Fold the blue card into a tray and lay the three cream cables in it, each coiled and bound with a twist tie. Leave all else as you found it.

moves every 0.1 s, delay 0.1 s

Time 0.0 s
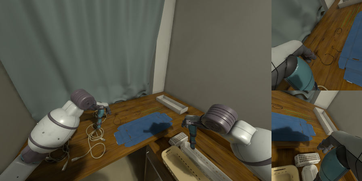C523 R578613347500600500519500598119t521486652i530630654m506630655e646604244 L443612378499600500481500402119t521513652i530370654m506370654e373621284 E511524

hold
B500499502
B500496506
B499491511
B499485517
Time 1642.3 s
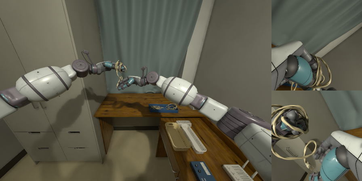C522 R472559407414541471468500595040t521528653i530588654m506588655e607569321 L477526409599514491491500400000t521446653i531434656m506444651e359555298 E500523

R520511494497499504500 L492504498
R512509494495498507500 L487506497500500498500
R507508493492498509500 L484507496500500497500
R503507492490498511500e502522493 L481512495499500496500t503479491i498521491m501502499
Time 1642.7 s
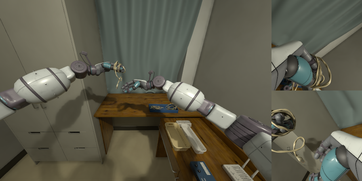C522 R481563405412535468467502594044t521526653i530590654m506590655e613576316 L474527408599513491491500400000t521446653i531434656m506444651e357557297 E500523

R499505491490498513500e499525493 L479512494499500495500t502486495i498516494m500500501
R497504490489497515500e495529493 L476513494500500495500t501488496i498514495m500499501
R496503490489497515500e492532492 L476513494500500495500
R496504490488497515500 L476514494499500495500
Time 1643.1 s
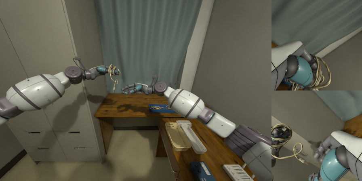C522 R481564400408514462463509593044t521526653i530590654m506590655e613586313 L466532406599507491491500400000t521447653i530434656m506443652e353564291 E500523

R496504491489498514500 L478513494499501495500
R497503494493499509500 L486509496500501497500
Lt503485494i500516494m500501500
Lt503482493i499518493m500502499
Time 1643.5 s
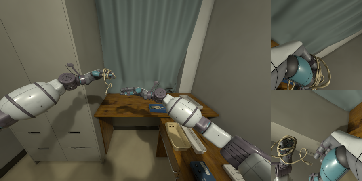C522 R480565397409492459459515590044t521526653i530590654m506590655e610598310 L457537404600500491491500400000t520447653i529434656m506443652e350571285 E500523

Lt503479491i499520492
Lt503476490i498522491m501503498
Lt504474489i498524490m501504498
Lt503472487
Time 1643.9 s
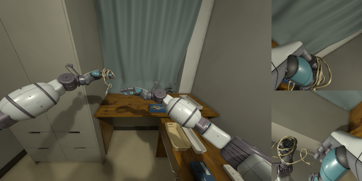C522 R479565397409491459458515590044t521526653i530590654m506590655e609598310 L457537404600500491491500400000t522447653i532435656m506444652e350571285 E500523

R500500500 L499500501
Lm500504497
hold
hold
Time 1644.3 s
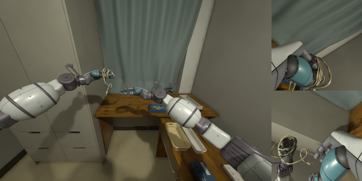C522 R479565397409491459458515590044t521526653i530590654m506590655e610598310 L457537404600500491491500400000t522447653i531435656m506445652e350571285 E500523

Lm501503498
hold
hold
hold
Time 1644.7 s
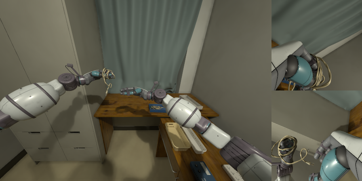C522 R479565397409491459458515590044t521526653i530590654m506590655e610598310 L457537404600500491491500400000t522447653i531435656m507445651e350571285 E500523

hold
hold
hold
hold
